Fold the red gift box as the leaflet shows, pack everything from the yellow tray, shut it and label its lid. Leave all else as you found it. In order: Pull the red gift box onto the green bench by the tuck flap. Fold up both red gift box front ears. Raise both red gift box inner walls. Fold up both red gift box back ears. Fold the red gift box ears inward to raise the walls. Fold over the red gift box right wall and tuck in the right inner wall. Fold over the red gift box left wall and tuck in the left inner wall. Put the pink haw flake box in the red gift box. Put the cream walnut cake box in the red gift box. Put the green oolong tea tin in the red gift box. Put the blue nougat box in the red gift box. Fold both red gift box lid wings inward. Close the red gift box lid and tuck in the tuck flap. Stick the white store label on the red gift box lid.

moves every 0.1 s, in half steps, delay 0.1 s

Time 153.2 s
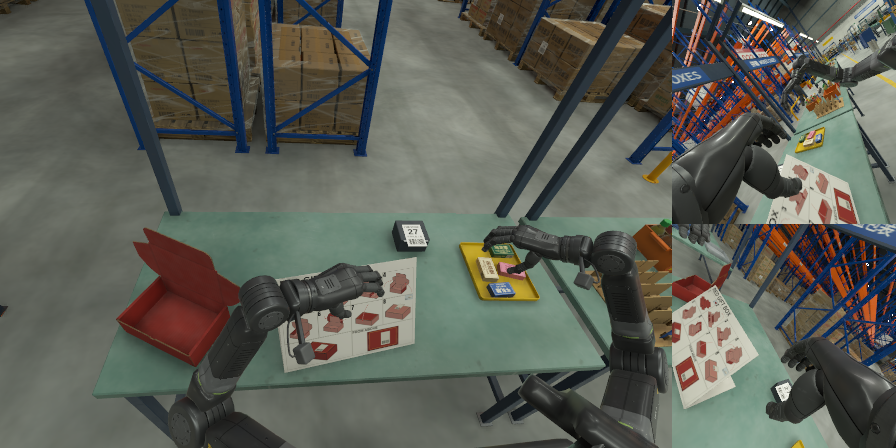C545 R616647383473594522427465559065t515507624i521586625m504587625r487587621l473587609e684668326 L527642343551582525427557463065t515493624i521413626m504414625r487413622l473411609e447682298

B512436510
B511438509
B511440508
B511441509
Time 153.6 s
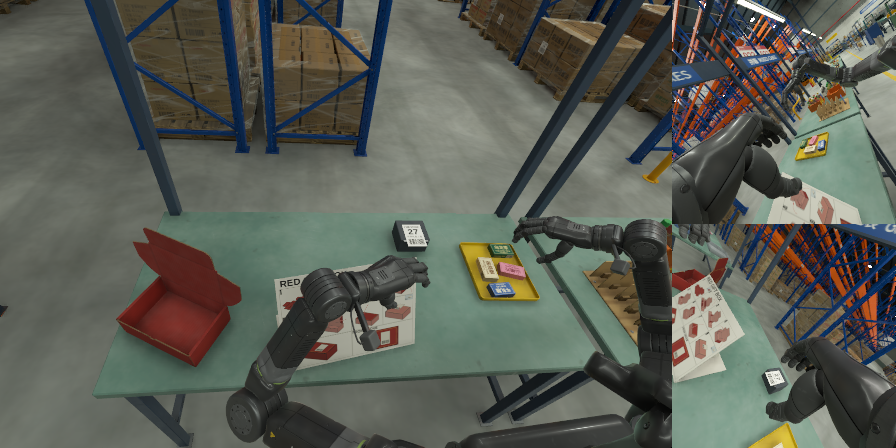C545 R640647393472594521425465556065t515507624i521586625m504587625r487587621l473587609e709668337 L552642350551582526428557461065t515493624i521413626m504414625r487413622l473411609e473682303

B511443509
B510445508
B509447507
B509449507
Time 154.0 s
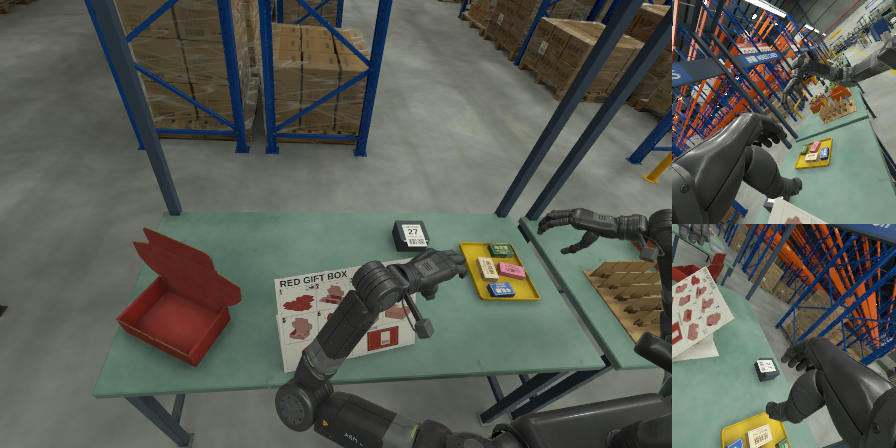C545 R660647402472594520424465554065t515507624i521586625m504587625r487587621l473587609e732668349 L573642357550582528429557459065t515493624i521413626m504414625r487413622l473411609e497682308

B509452507
B508454507
B508456507
B508459506
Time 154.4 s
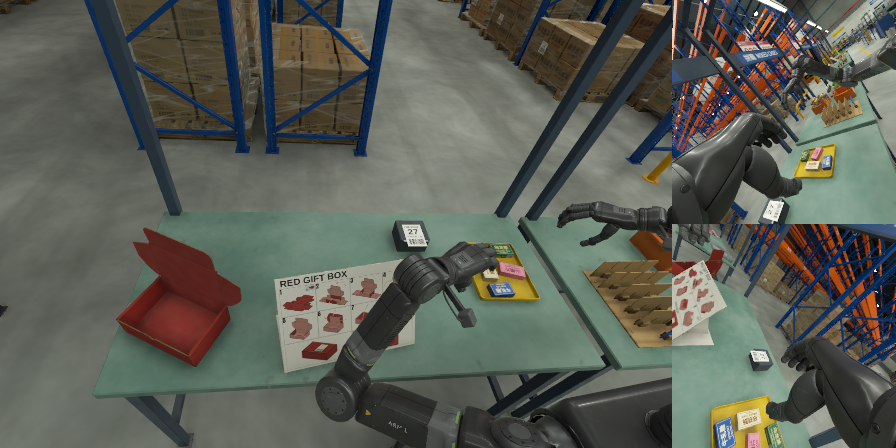C545 R678647410471594520422465553065t515507624i521586625m504587625r487587621l473587609e751668358 L592642363549582529430557458065t515493624i521413626m504414625r487413622l473411609e517682313

B507462505
B506464505
B506467505
B505470505
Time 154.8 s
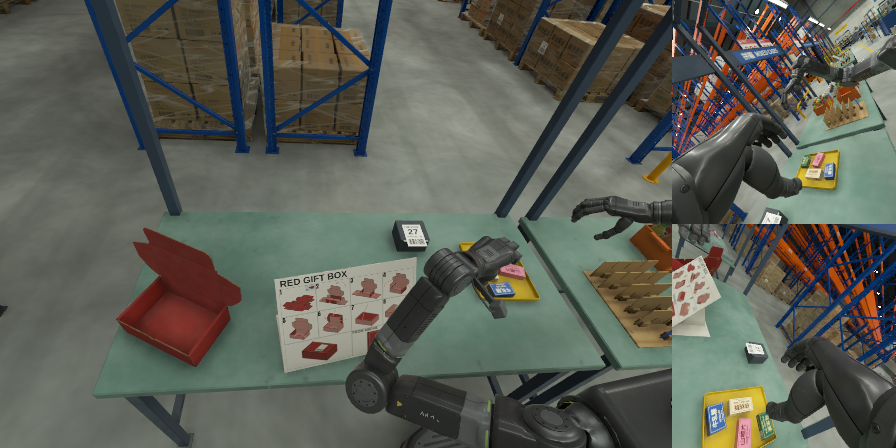C545 R692647416471594519422465551065t515507624i521586625m504587625r487587621l473587609e767668367 L607642369549582530430557457065t515493624i521413626m504414625r487413622l473411609e533682317

B505472504
B504475504
B504478503
B503482503
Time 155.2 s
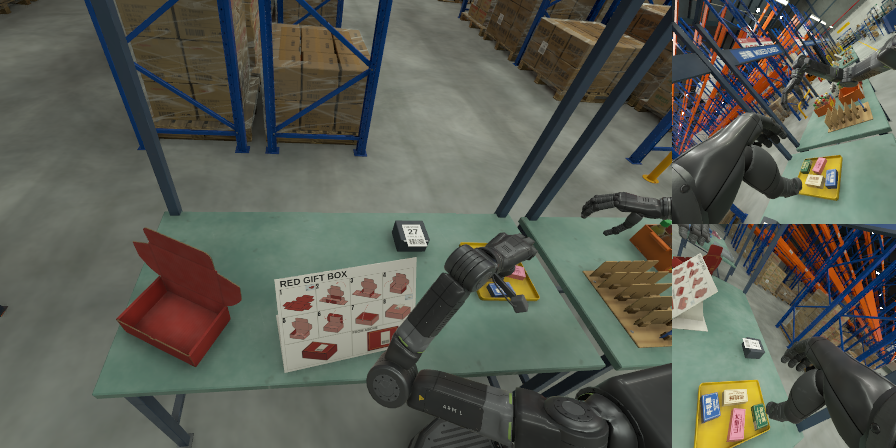C545 R702647421471594519421465550065t515507624i521586625m504587625r487587621l473587609e777668373 L617642372548582530431557456065t515493624i521413626m504414625r487413622l473411609e545682320

B503485502
B502488502
B502491501
B501494501
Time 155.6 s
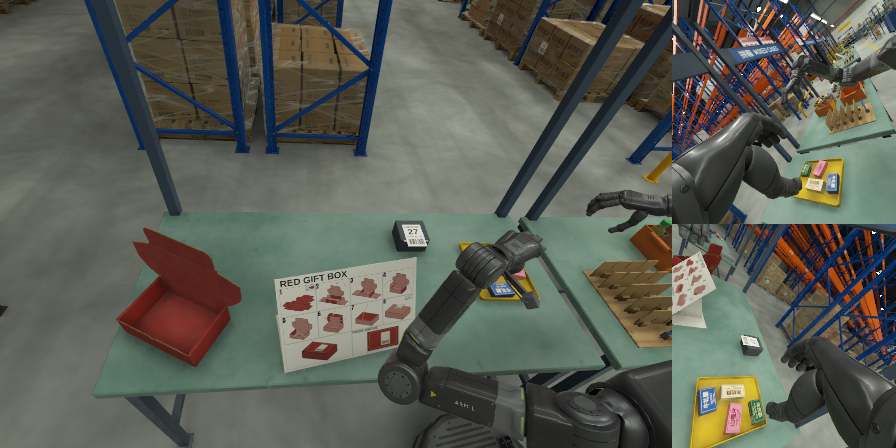C545 R707647424471594518421465550065t515507624i521586625m504587625r487587621l473587609e783668376 L622642375548582531431557455065t515493624i521413626m504414625r487413622l473411609e551682321

hold
hold
hold
hold
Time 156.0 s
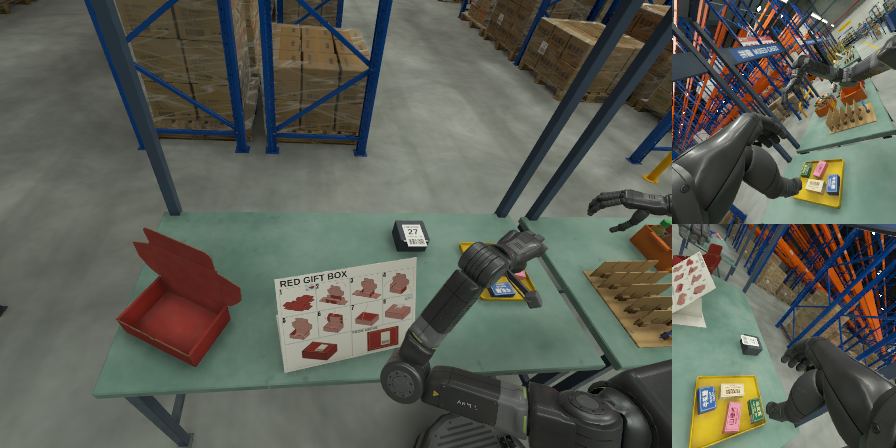C545 R707647424471594518421465550065t515507624i521586625m504587625r487587621l473587609e785668377 L623642375548582531431557455065t515493624i521413626m504414625r487413622l473411609e553682322

hold
hold
R495524507497514494500
R487550515497528488500
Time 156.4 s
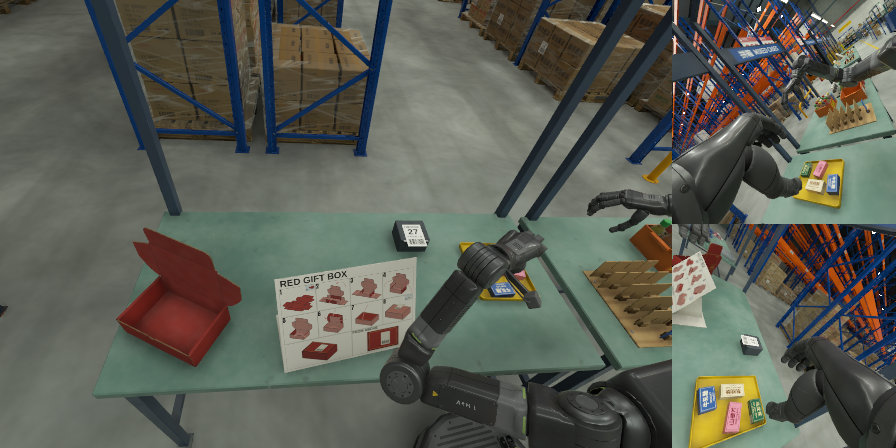C545 R707648424471594519421466551065t515507624i521586625m504587625r487587621l473587609e785668377 L623642375548582531431557455065t515493624i521413626m504414625r487413622l473411609e553682322

R482568520496536484500
R480572520496536484500
R480576520494536484500
R482576522494536484500
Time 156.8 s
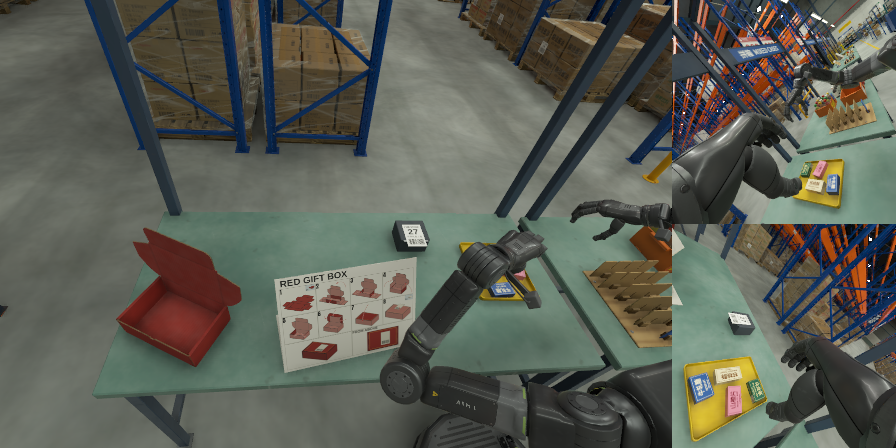C545 R704662429487597521433476570065t515507624i521586625m504587625r487587621l473587609e784670378 L623642375548582531431557455065t515493624i521413626m504414625r487413622l473411609e553682322

R482576522496536484500
R480578522496534482500
R480578522496534482500
R482576524496536484500
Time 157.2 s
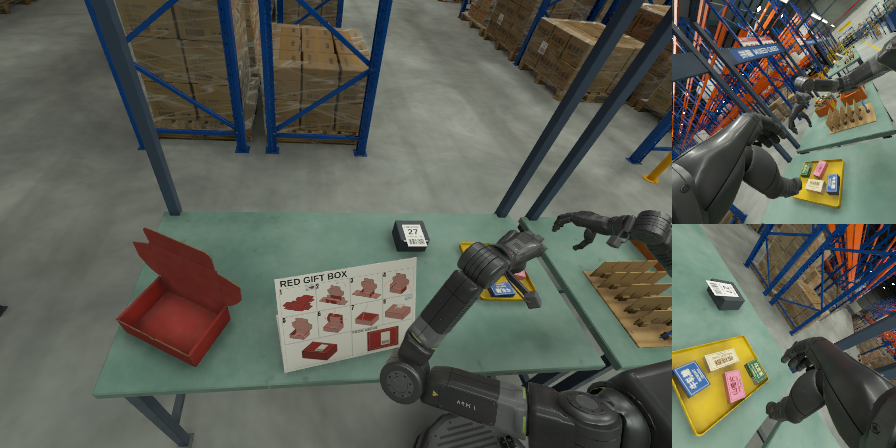C545 R701679434503598519450485585065t515507624i521586625m504587625r487587621l473587609e777674381 L623642375548582531431557455065t515493624i521413626m504414625r487413622l473411609e553682322

R482578524496536484500
R482576524494536484500
R482576522494536484500
R484578522496536484500
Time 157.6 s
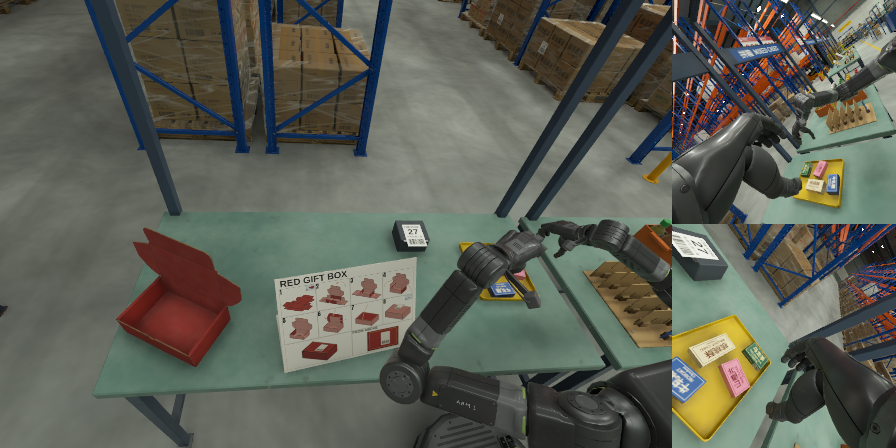C545 R698695439518598512473493596065t515507624i521586625m504587625r487587621l473587609e767679386 L623642375548582531431557455065t515493624i521413626m504414625r487413622l473411609e553682322

R484578524496534484500
R484578524496534482500
R484578524496536482500e431516513
R484578524496536484500
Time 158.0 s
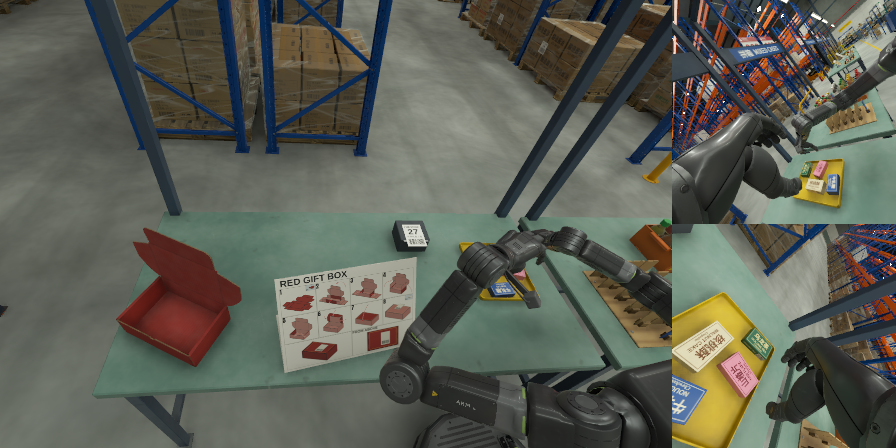C545 R695711443532595503497498600065t515507624i521586625m504587625r487587621l473587609e754684389 L623642375548582531431557455065t515493624i521413626m504414625r487413622l473411609e553682322

R484576524496534484500
R486572519497532486500
R491546511497520490500
R498516504500508496500
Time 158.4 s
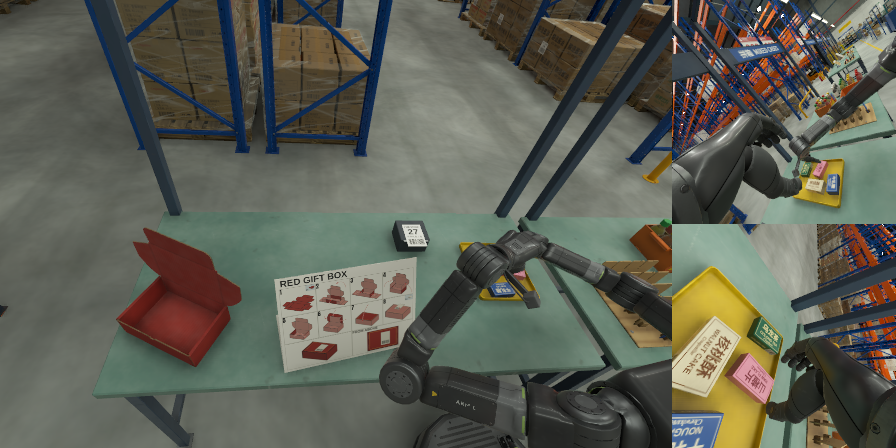C545 R691727448541591491521500598065t515507624i521586625m504587625r487587621l473587609e738688390 L623642375548582531431557455065t515493624i521413626m504414625r487413622l473411609e553682322

hold
hold
hold
hold
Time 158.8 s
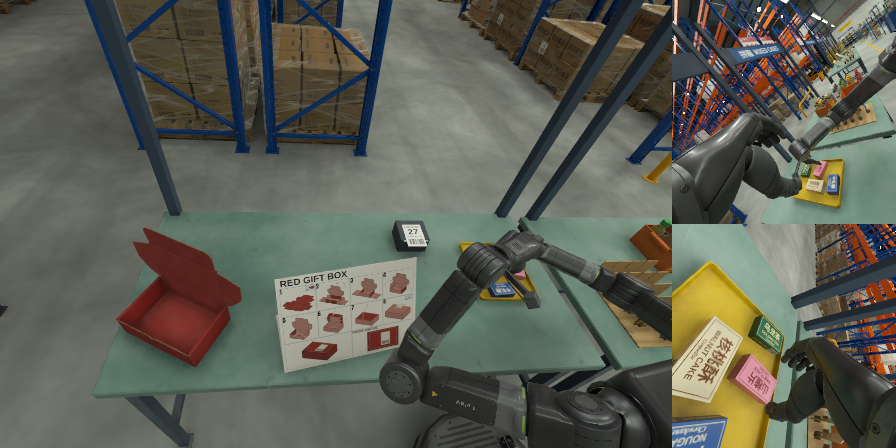C545 R692727448542590491522500597065t515507624i521586625m504587625r487587621l473587609e735688390 L623642375548582531431557455065t515493624i521413626m504414625r487413622l473411609e553682322

hold
R502500500
hold
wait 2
R502534500
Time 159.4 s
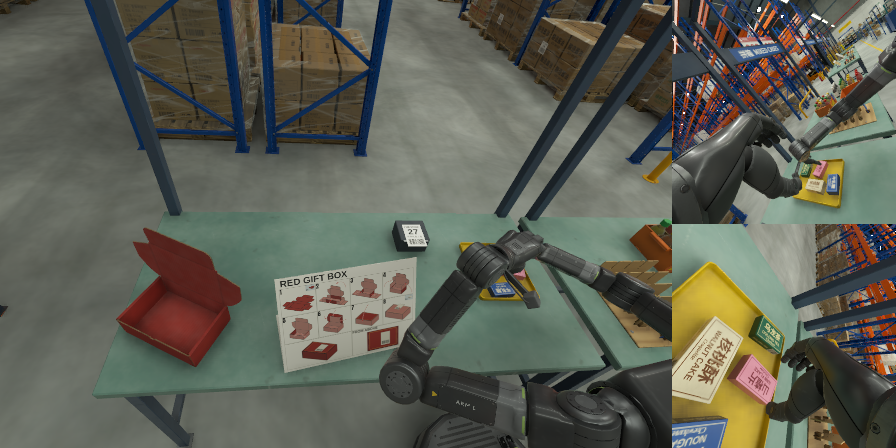C545 R691728448542590491522500598065t515507624i521586625m504587625r487587621l473587609e736688390 L623642375548582531431557455065t515493624i521413626m504414625r487413622l473411609e553682322

R500568500
R502572500
R502550500t500505500i500497500m500497500r500497500l499497500
R502530498t500507500i500494500m500495500r500495500l499495500
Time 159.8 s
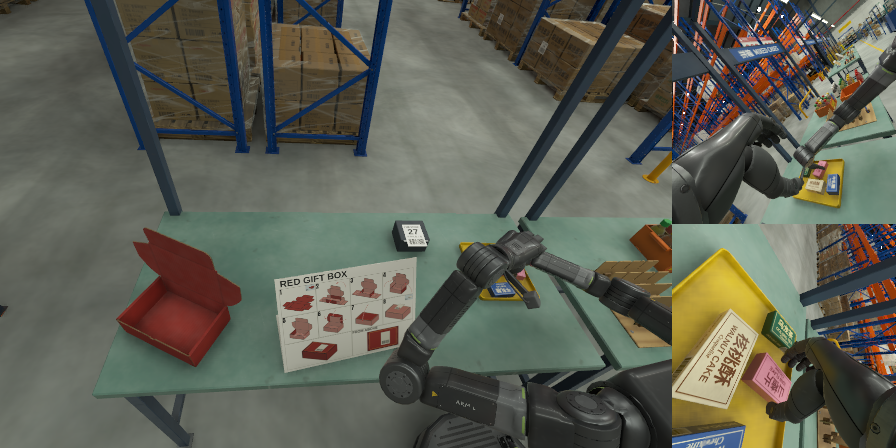C545 R691738448542590490522500598065t515507624i521586625m504587625r487587621l473587609e734693388 L623642375548582531431557455065t515493624i521413626m504414625r487413622l473411609e553682322

R502516498m500495500r500495500l499495500
Rt500505500i500495500m500495500r500495500l500495500
Rt500504500i500495500m500495500r500495500l500495500
Rt500504500i500495500m500495500r500495500l500495500
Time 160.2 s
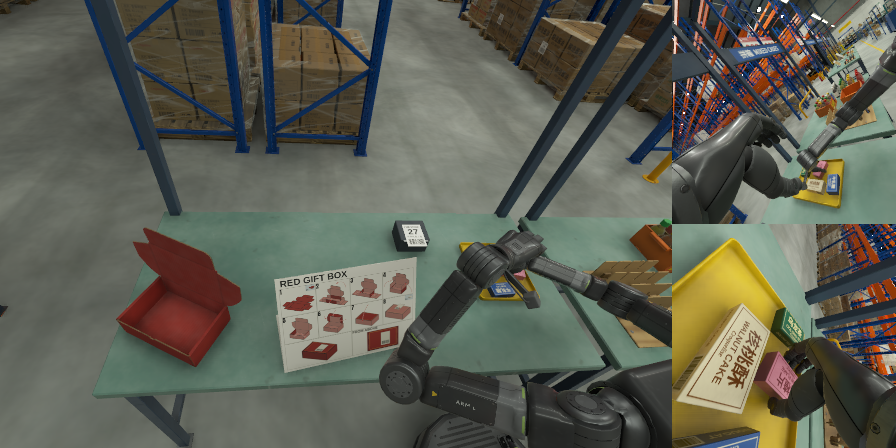C545 R691743448542590491522500598053t515514624i521581625m504581625r487582621l473581609e734694387 L623642375548582531431557455065t515493624i521413626m504414625r487413622l473411609e553682322

Rt500504500i500495500m500495500r500495500l500495500
Rt500499500i501500500m500499500r500495500l500497500
Rt500506500i500498500l500499500
Rt501514498i500495499m500498499r500499500
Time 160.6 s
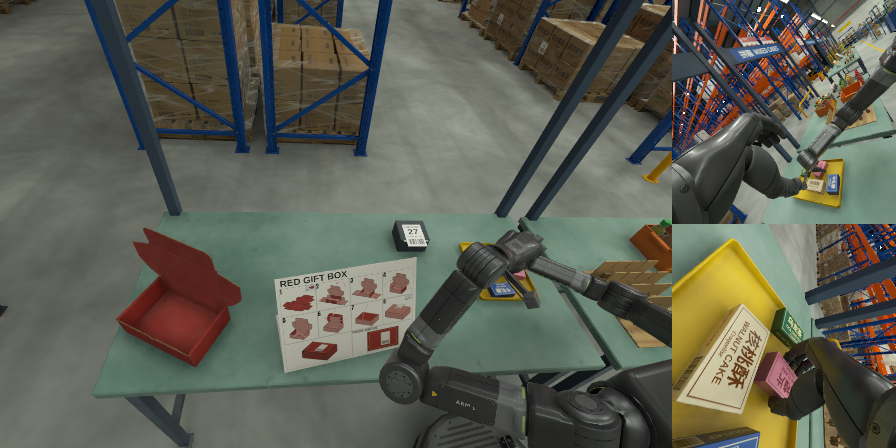C545 R691743448542590491522500598048t515514624i521577625m504577626r487576622l473575609e734694387 L623642375548582531431557455065t515493624i521413626m504414625r487413622l473411609e553682322

R502474498504496502500t501519497i500492499m500496499r500499500e515488507 L509516511502502504500t500501500i500499500m500498500r500498500l500498499
R504430498511488505500r500498500e537476512 L517550532503506512500
R506392497517484506500t500517497i500489499m500494499l500498500e552466513 L525576550506510516500
R510380495517482508500e551464511 L528586556506512518500
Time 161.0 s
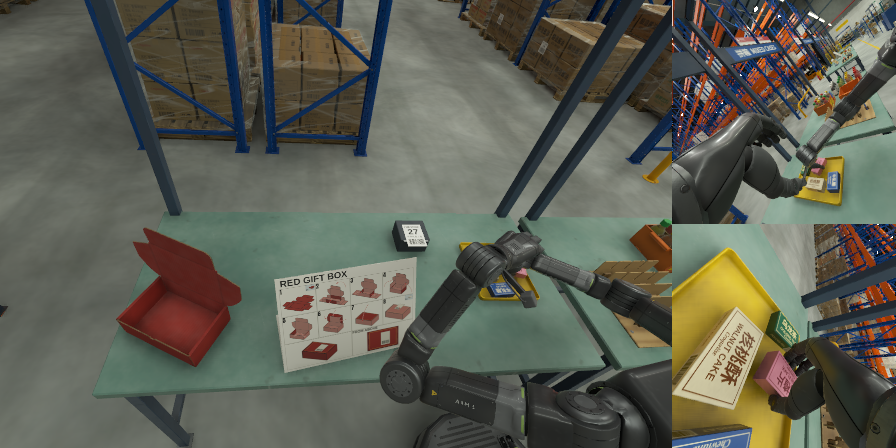C545 R691737448541591495518497598045t516517624i521577625m504577625r487577622l473575609e737692388 L624647378546583531429555457066t515494624i521413626m504412625r487412622l473412609e554684323

R509378493517482506500r500497499e547460509 L528586558508512517500l499497499
R509378493517480506500e543458510 L526588558508510517500
R508380495517480506500e539458508 L526586556508510517500
R510382497517482506500e537458506 L526586556508510519500
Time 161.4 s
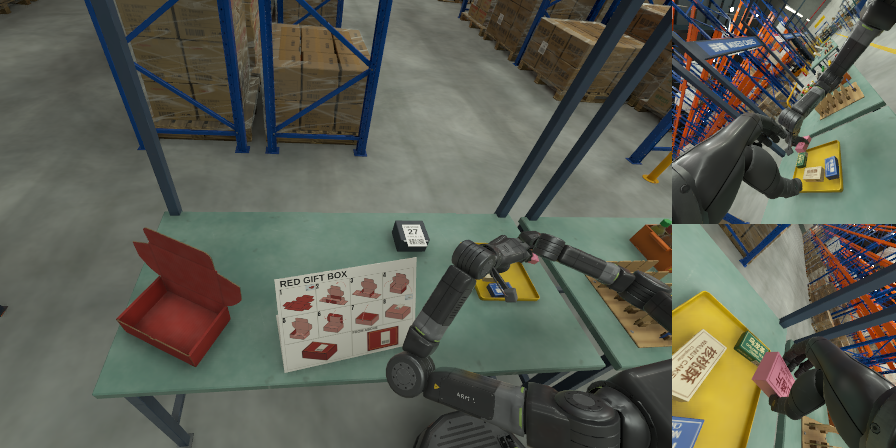C545 R693712448535593512506485599045t515517624i521577626m504577625r487573621l473573609e748684390 L629665390539587531419548466067t515494624i521412626m504412625r487411622l473412610e560691327

R510382495517482506500e533454507 L526584556508510519500
R510384495517482506500 L526584556506510518500
R510382495517482506500 L528584556506510518500
R510382495517482506500 L532582557508510517500
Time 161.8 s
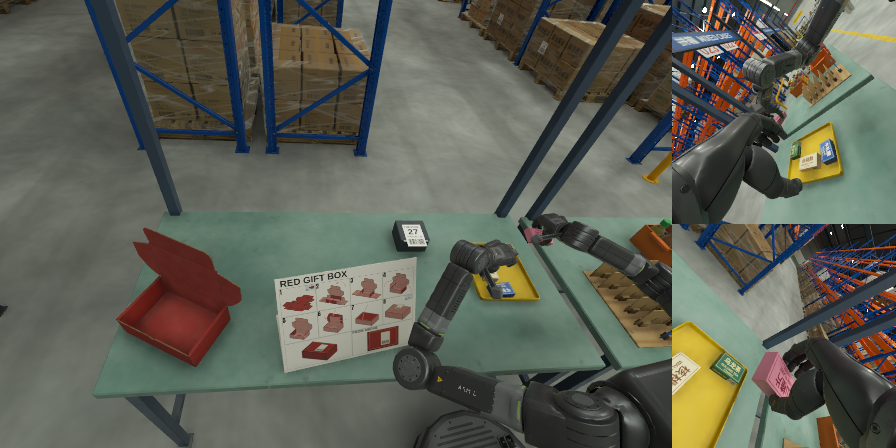C545 R694689448528592528493473596045t515517624i521577626m504577625r487572621l473573609e755675392 L633684402530590532411538474067t515494624i521412626m504412625r487411622l473412610e566697332

R510384495517480506500 L538578559508512519500
R510390495519480508500e528460497 L544572560508512519500
R508414495515484507500e526468495 L550570563508510519500
R506458497 L554564563508510517500
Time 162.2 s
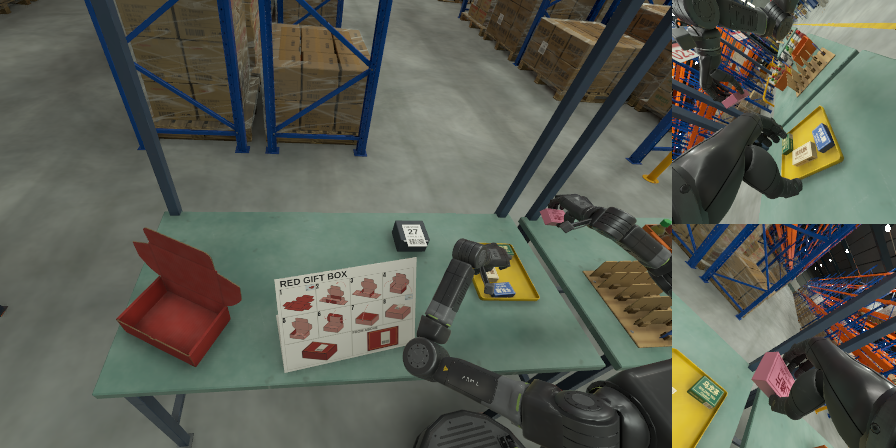C545 R695665448519589542482461590045t515517624i521577626m504577625r487572621l473573609e760667392 L640701415520592534405527483067t515494624i521412626m504412625r487411622l473412610e575700339

L560560562508510517500
R500500498 L563556564508510517500
R500498496502500500500 L567552564508510517500
R500498496 L569548564508510517500
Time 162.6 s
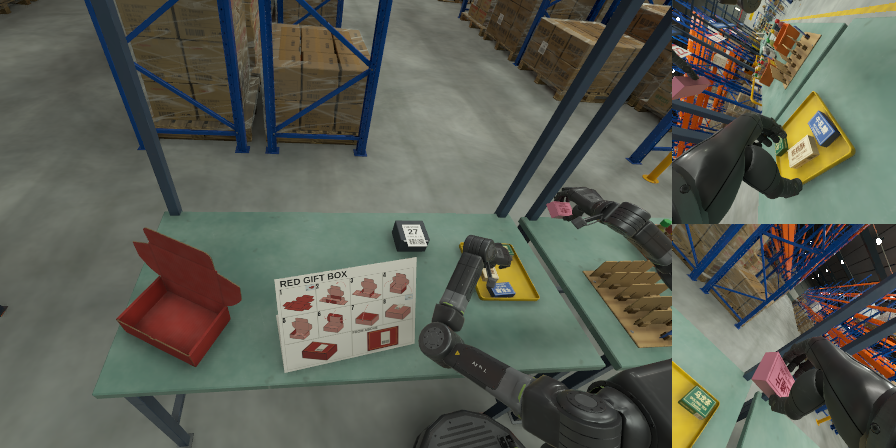C545 R696660449516588545480458588045t515517624i521577626m504577625r487572621l473573609e762665391 L652714429511592537402515492067t515494624i521412626m504412625r487411622l473412610e588699349

L571548563508512517500
L571548563508512517500
L555536549507508513500
L528516523
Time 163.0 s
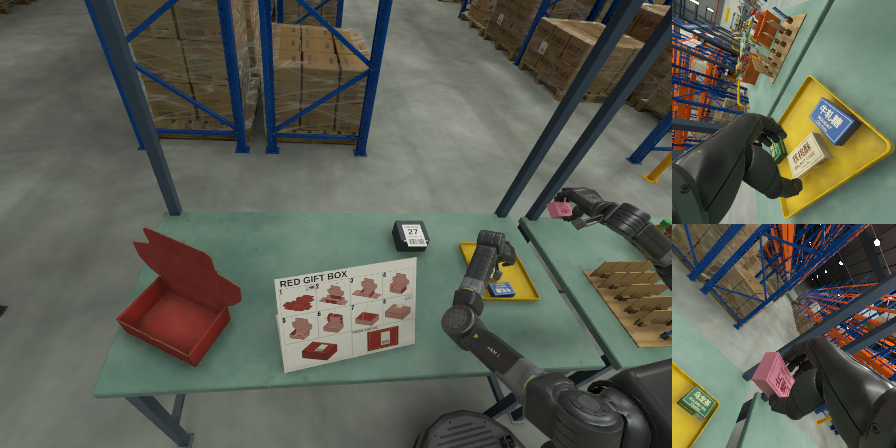C545 R696660448516587546480457588045t515517624i521577626m504577625r487572621l473573609e762665391 L666725443503592540400503501067t515494624i521412626m504412625r487411622l473412610e605694360

hold
hold
hold
hold
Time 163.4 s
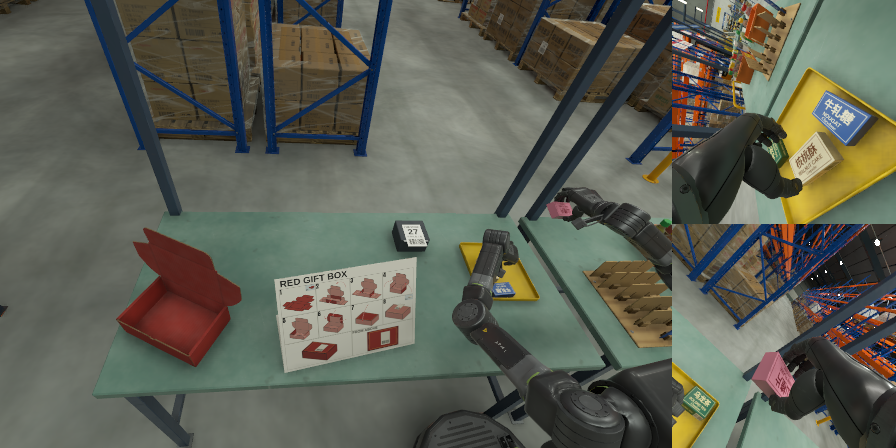C545 R696660448516587546480457588045t515517624i521577626m504577625r487572621l473573609e762665391 L669728446500591542400500502067t515494624i521412626m504412625r487411622l473412610e610693362

L498496500
R498496498
Rt502517497i499490498m501494499r500499500
hold
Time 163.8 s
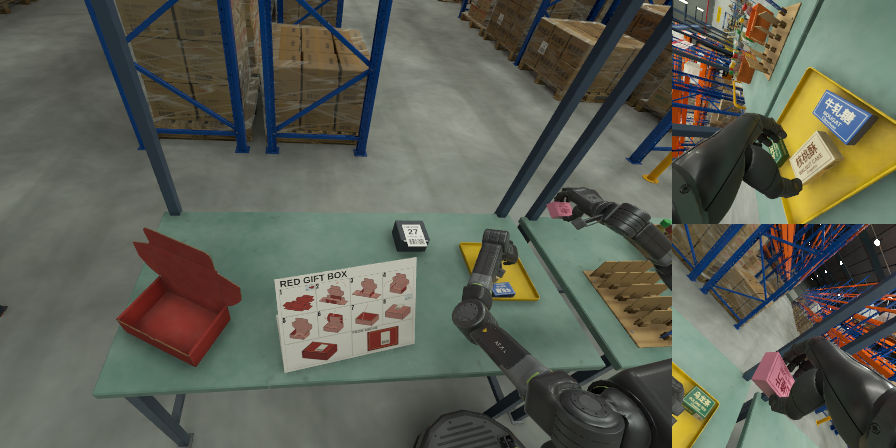C545 R696660449516587546480457588045t515517624i521577626m504577625r487572621l473573609e762665391 L669728446501591542400500502067t515494624i521412626m504412625r487411622l473412610e610693362

hold
hold
L496534498t500501500i500499500
L496568500500502500500
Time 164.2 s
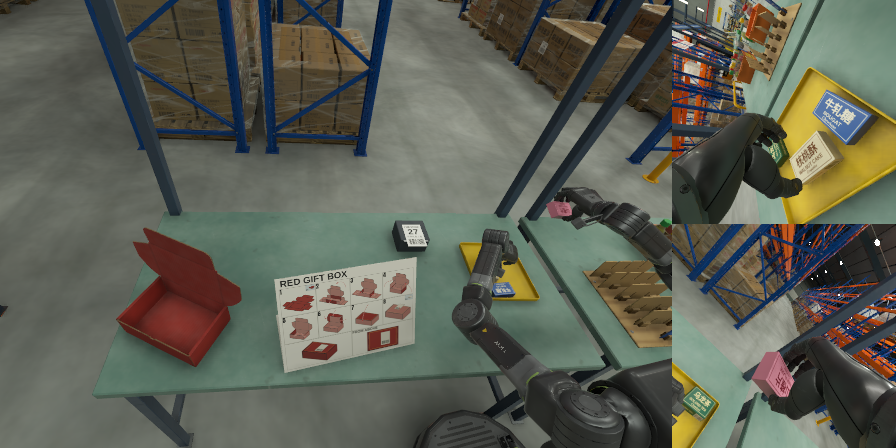C545 R696660449516587546480457588045t516517624i521577625m504577626r487572621l473573609e762665391 L669727446501591542400500502067t515494624i521412626m504412625r487411622l473412610e610693362

L496574498
L498550498t500497500i500502500m500503500r500502500l499500500
L498528498t500494500i500504500m500505500r500504500l499502500
L500512498i500504500m500505500r500504500l499502499
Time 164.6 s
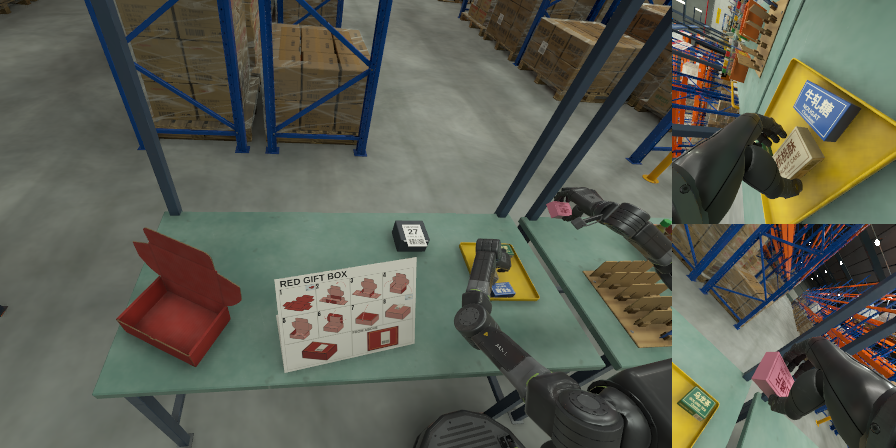C545 R696660449516587546480457588045t516517624i521577625m504577626r487572621l473573609e762665391 L669740447501591542400500503067t515494624i521412626m504412625r487412622l473413610e612696360

L498504498t500495500i500504500m500505500r500505500
L498500496t500496500i500505500m500505500r500505500
Lt500496500m500505500r500505500l500503500
Lt500496500i500505500m500505500r500505500l500506500
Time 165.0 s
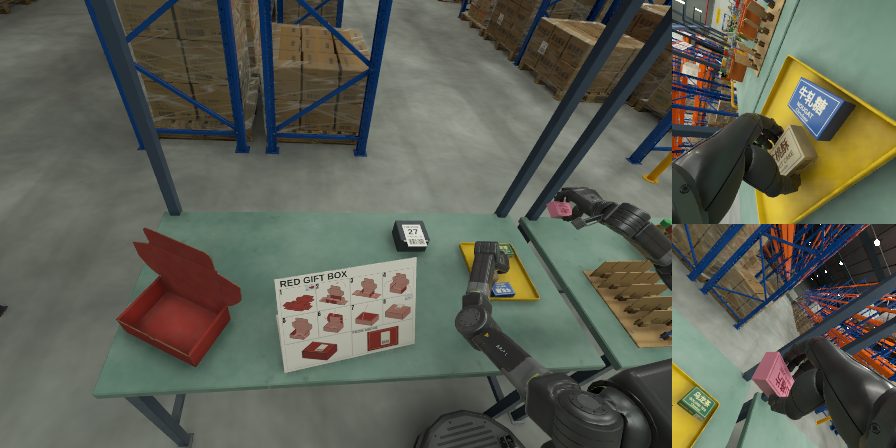C545 R696660448516587546480457588045t516517624i521577625m504577626r487572621l473573609e762665391 L669743447501591542400500503055t515488624i521417626m504419625r487418622l472415609e613697360

Lt500501500i500505500m500499500r500505500l500506500
Li500505500r500505500l500505500
Lt500495500i500501500m500501500r500501500
Lt501486499i500503500m500504500r500501499
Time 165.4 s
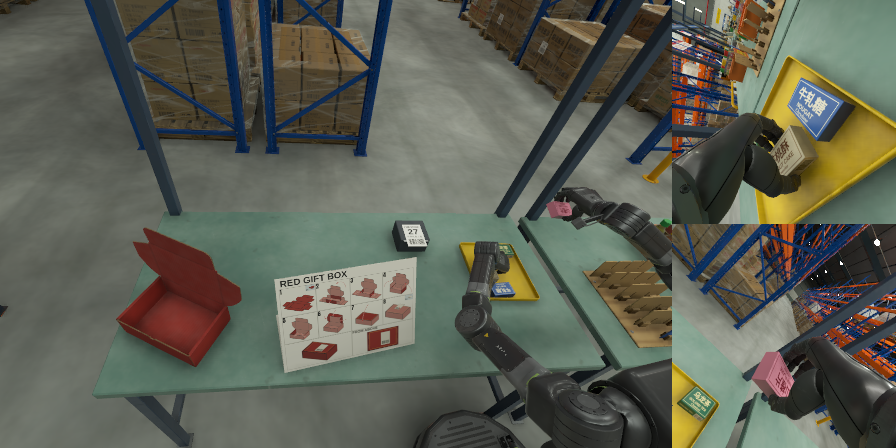C545 R696660449516587546480457588045t516517624i521577625m504577626r487572621l473573609e762665391 L669742447501591542400500503054t515489624i521422626m504420625r487423622l472422609e613697360

Lt501479497i500506499m500506499r501502499
Li500508499
Lt501482497i500510498m500507498l500502500
Lm500507499
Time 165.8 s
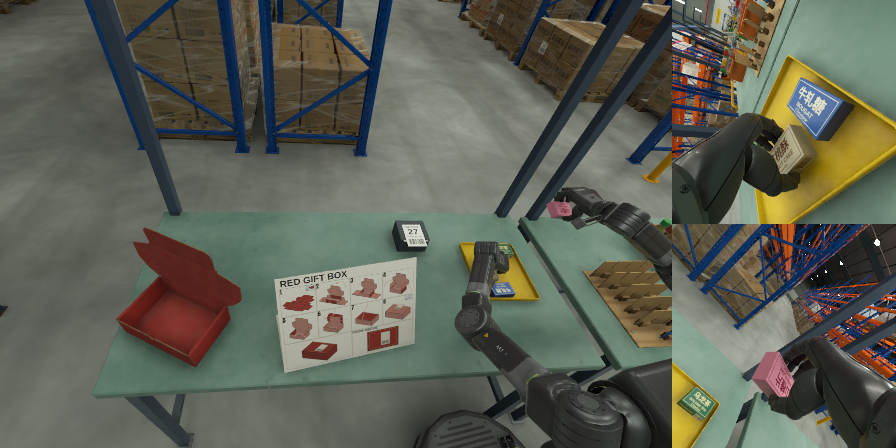C545 R696660449516587546480457588045t516517624i521577625m504577626r487572621l473573609e761665391 L668743447501591542400500503049t516485624i521421626m504421625r488422622l473423609e613697360

Lt500483497
Li500510499
hold
L493474495502492496500
L487430487503478490500
L476398476503470486500
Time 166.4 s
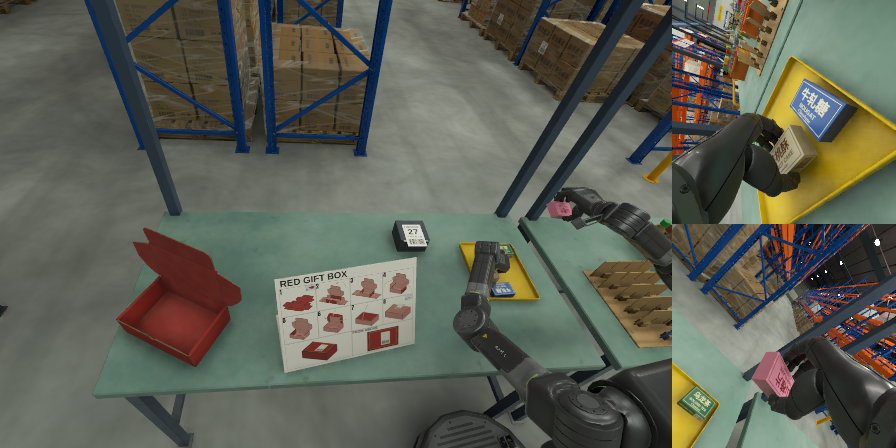C545 R696660449516587546480457588045t516517624i521577625m504577626r487572621l473573609e762665391 L668740446501591542400501499048t516485624i521422625m504422625r488422622l473425609e612698359

R497496494 L462390464503466486500
L453398454503466486500
L451400453502466484500
L451400451502466484500
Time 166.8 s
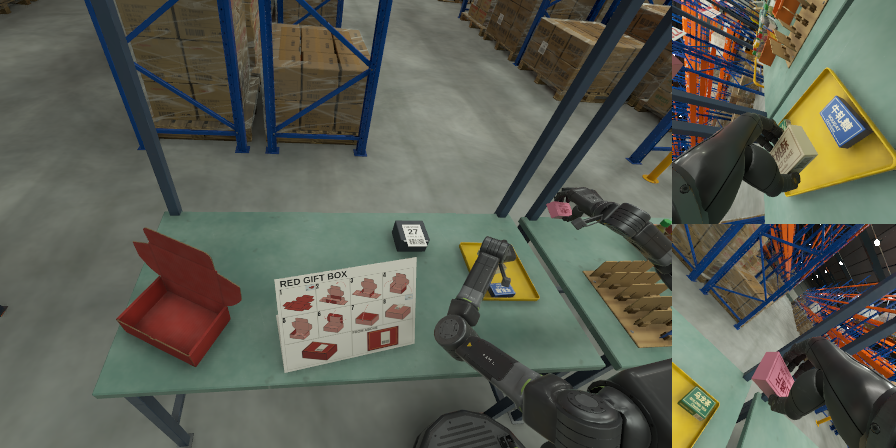C545 R696660448516587546480457588045t516517624i521577625m504577626r487572621l473573609e762665391 L660718439500589545404512475048t516485624i521422625m504422625r488422622l473425609e598700354

Rt500517497r500499500 L451402451502464484500
L449400451503464486500
L449402453503466486500
L449400453502466484500
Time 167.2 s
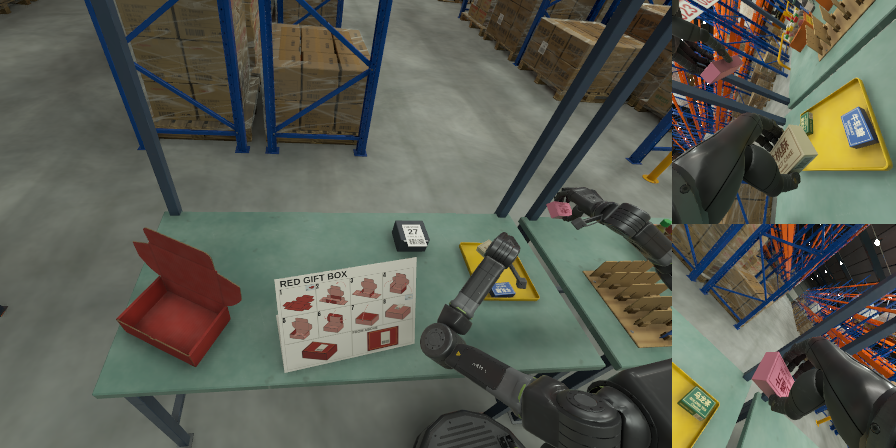C545 R696660448516587546480457588045t515517624i521577625m504577626r487571621l473573609e762665391 L650698429498589547415523453048t516485624i521422625m504422625r488422622l473425609e587701348

L451402453500466484500
L451400453501466486500
L451400453503466486500t499482498r500502500
L449400453503466486500
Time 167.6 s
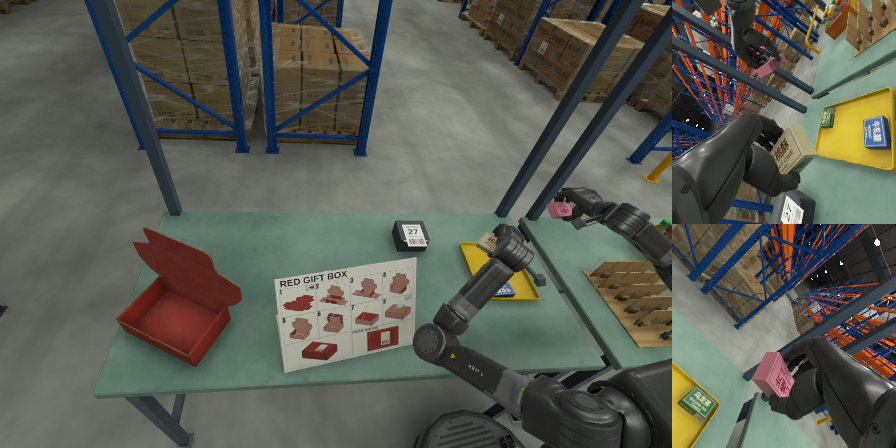C545 R696660448516587546480457588045t515517624i521577625m504577626r487571621l473573609e762665391 L640678420496588547432532434048t516485624i521422625m504422625r488422622l473425609e581697346

L449400451503466486500
L451406453503466486500
L451410455503464486500
L464432463501472488500
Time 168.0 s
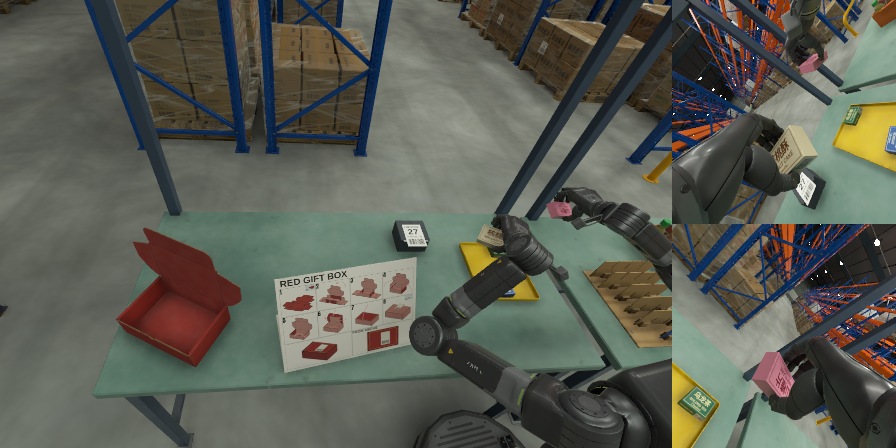C545 R696660448516587546480457588045t515517624i521577625m504577626r487571621l473573609e762665391 L629659410494587548454541421048t515486625i521422625m504422625r488422622l473425609e577689349

L482464480499486494500
hold
hold
hold
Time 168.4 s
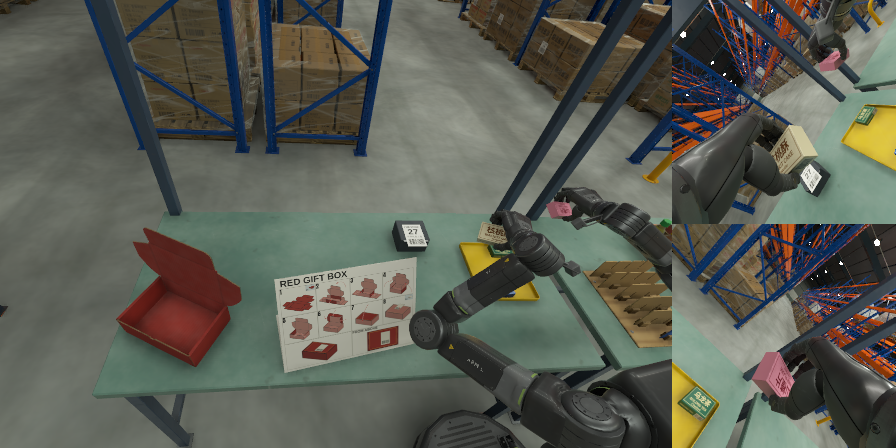C545 R696660448516587546480457588045t515517624i521577625m504577626r487571621l473573609e762665391 L626653407493588548463542417048t515486625i521422625m504422625r488422622l473425609e576683351

hold
hold
L502496498
L504496498
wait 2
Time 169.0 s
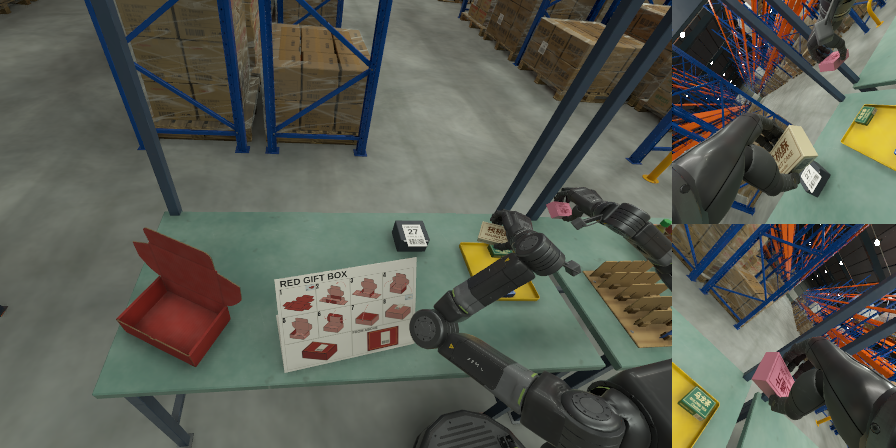C545 R696660448516587546480457588045t515517624i521577625m504577626r487571621l473573609e762665391 L626653407493588548463542417048t515486625i521422625m504422625r488422622l473425609e576683351

L500498496
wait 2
B500502500
B499505499
B498508498
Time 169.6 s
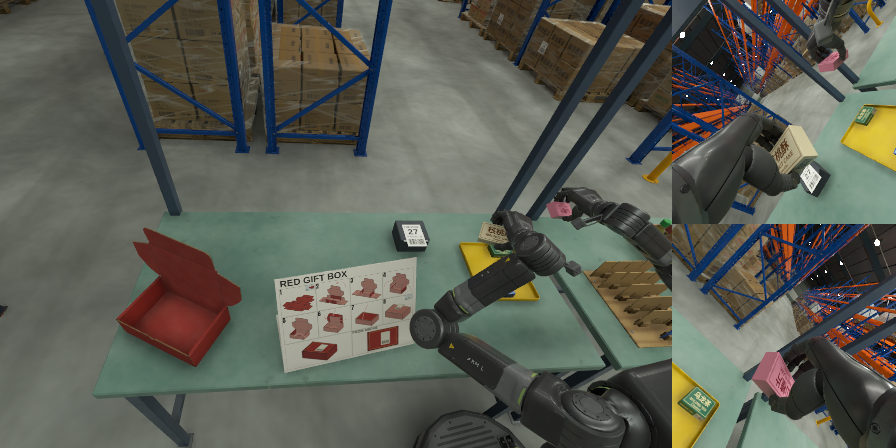C545 R696660448516587546480457588045t515517624i521577625m504577626r487571621l473573609e761665391 L626653407493588548463542417048t515486625i521422625m504422625r488422622l473425609e576683351

B498512497
B497516497
B496519496
B496522495
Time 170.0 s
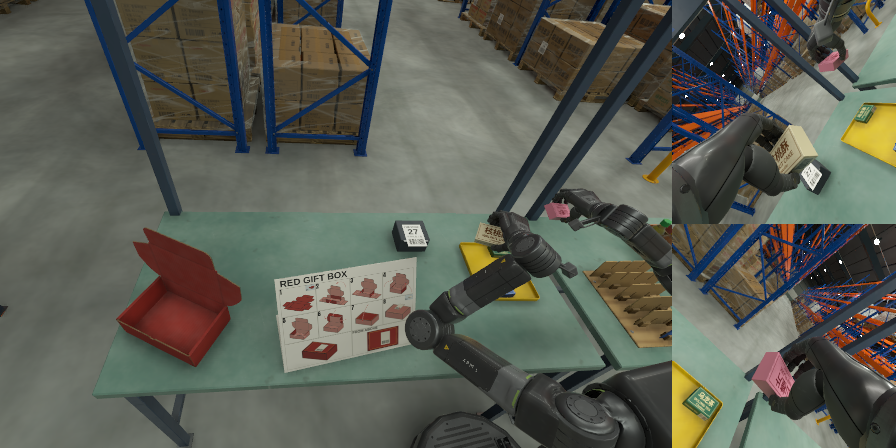C545 R692660446516587546480457588045t515517624i521577625m504577626r487571621l473573609e757665389 L622653405493588548462542418048t515486625i521422625m504422625r488422622l473425609e571683350

B496525494
B495529494
B494532493
B493535492
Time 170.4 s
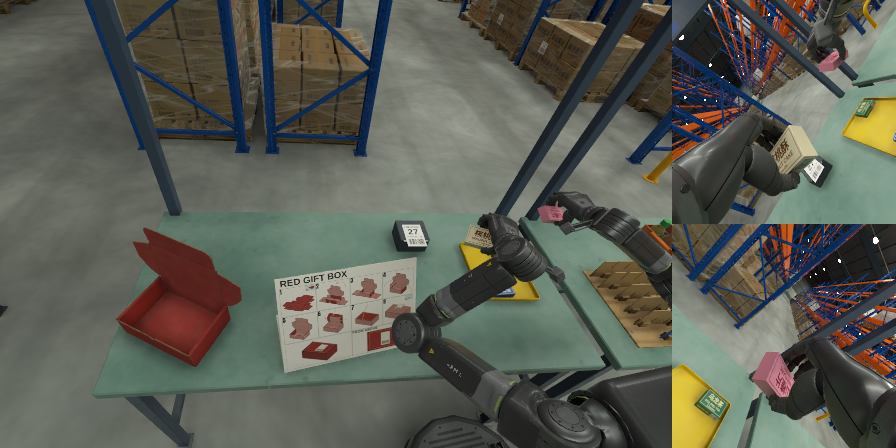C545 R685660442517587546482457589045t515517624i521577625m504577626r487571621l473573609e749665383 L614653402494588548461542418048t515486625i521422625m504422625r488422622l473425609e562683347

Rt502517497 B493538492
B493541491
B492544491
B492546490
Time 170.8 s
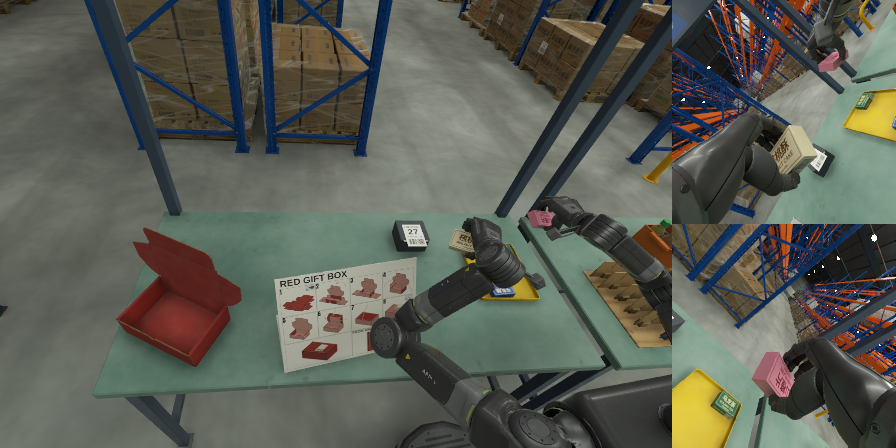C545 R672660435518587545484457589045t515517624i521577625m504577626r487571621l473573609e735665374 L601653397495588548459542419048t515486625i521422625m504422625r488422622l473425609e548683343

B491549489
B491551489
B490554489
B490556488
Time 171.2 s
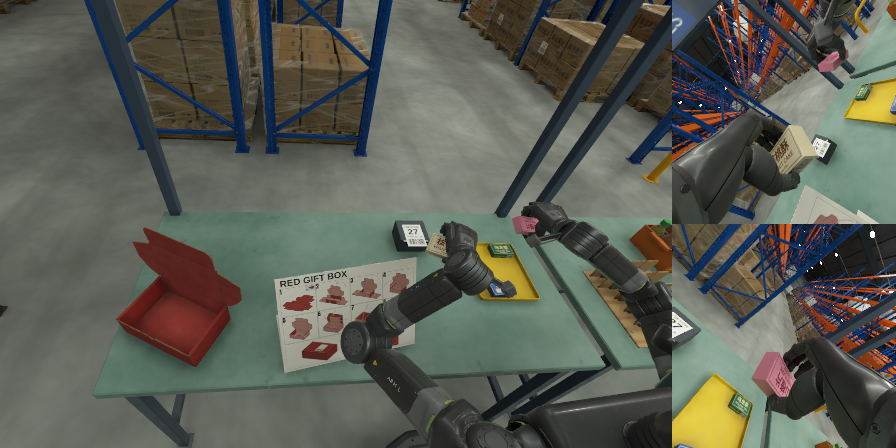C545 R657660427520587544487457590045t516517624i521577625m504577626r487571621l473573609e717665364 L584653391497588548456542421048t515486625i521422625m504422625r488422622l473425609e529683339

B490559487
B490561486
B489562486
B488564486
